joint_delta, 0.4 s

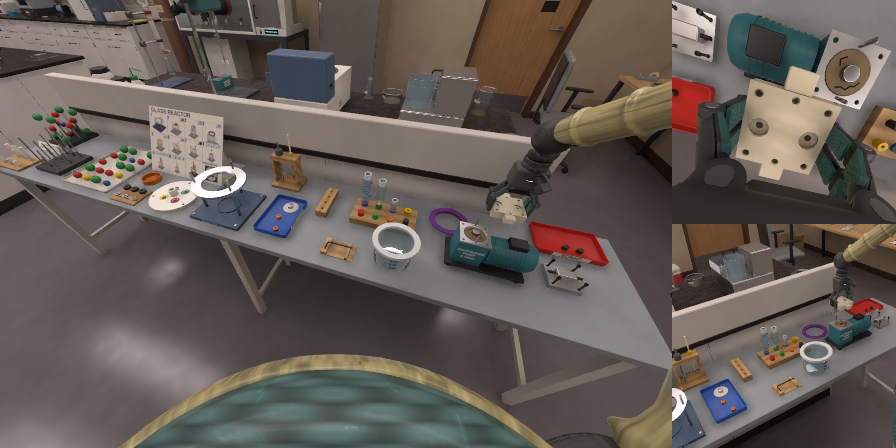R joints 147 40 -1 99 -43 -50 25, 701 -539 182, -1 0 -100, 33 94 0, 90. Torso joints 625. Base. Head 0 46. Camera 132 -3 694, 70 0 -72, 0 -100 0

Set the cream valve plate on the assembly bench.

R405532528391502499438489 B500500500
